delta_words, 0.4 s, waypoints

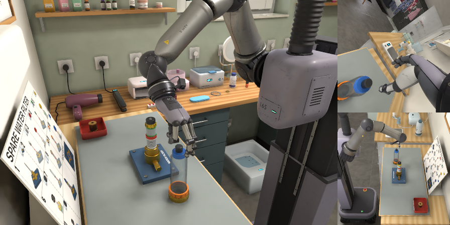R 23 319 466, 1 99 -16, 52 -14 -84, 64, tips 12 1 105, 20 78 105, 5 78 105, -8 34 55. Base. Camera 533, 0 45 89, 100 1 0

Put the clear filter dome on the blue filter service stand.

R right 1 up 5 away 40 tipaway 9 ccw 4 tipleft 1 close 1t500499500i500500500m500500500r499500499 B500500500
